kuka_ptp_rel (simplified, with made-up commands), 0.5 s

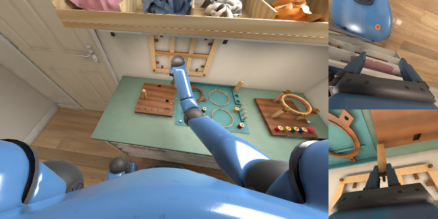R joints -14 46 69 -11 -88 20, 763 -92 963, 49 -8 -87, 15 99 0, 23. L joints -3 -46 136 0 -90 3, 161 212 737, 0 0 -100, 0 100 0, 94. Torso joints 612. Base. Camera 101 0 1525, 55 0 -84, 0 -100 0

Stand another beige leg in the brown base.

R: PTP_REL {A1 -8.66, A2 10.64, A3 -21.70, A4 -4.24, A5 8.92, A6 10.52}
R: GRIP(12.1)
L: PTP_REL {A1 -0.15, A2 -0.01, A3 0.02, A4 -0.01, A5 -0.01, A6 0.15}
